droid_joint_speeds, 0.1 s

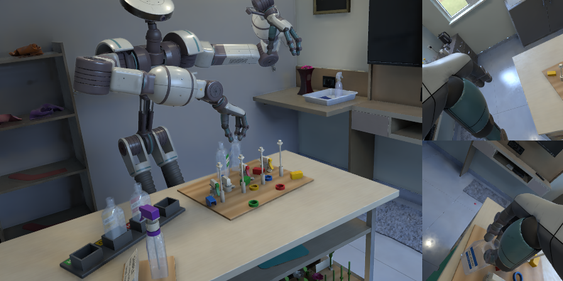R joints 115 40 -110 122 83 -37 4, 530 41 156, 0 0 -100, 18 98 0, 14, tips 21 39 153, 34 73 155, 9 75 154. L joints 78 71 -21 128 77 -103 44, 544 365 468, 0 0 -100, -100 0 0, 119, tips 21 14 152, 30 -130 154, 6 -130 154. Torso joints 507. Base. Camera 1637 -1059 656, -72 63 -31, 68 73 -9

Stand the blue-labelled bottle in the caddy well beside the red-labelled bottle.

[0.13, 0.04, 0.11, 0.06, 0.20, -0.12, -0.04, 1.00, 0.000, 0.010, 0.000, 0.002, -0.017, -0.007, 0.000, 0.000, 0.000, 0.00, 0.01, 0.01, 0.01, 0.01, 0.00, 0.00, 0.00, 0.000, 0.000, 0.000, 0.000, 0.000, 0.000, 0.000, 0.000, 0.000, 0.000, 0.000, 0.000, 0.00]
